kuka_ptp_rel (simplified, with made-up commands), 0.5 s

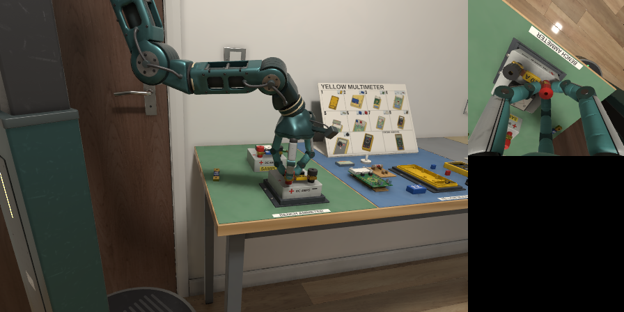R joints 61 11 83 20 -59 148, 317 -358 84, 0 0 -100, -83 56 0, 21, tips 0 -19 152, 16 9 152, -16 9 152. Torso joints 826. Base. Camera -276 -637 352, 74 58 -34, 62 -78 3

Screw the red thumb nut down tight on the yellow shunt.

PTP_REL {A1 -0.46, A2 -0.18, A3 0.29, A4 -1.93, A5 0.79, A6 3.04}
GRIP(26.2)
SET_thumb({thumb_x 0.0, thumb_y -3.1, thumb_z 0.2})
SET_index({index_x 2.3, index_y 2.3, index_z -0.2})
SET_middle({middle_x -2.5, middle_y 2.0, middle_z -0.2})
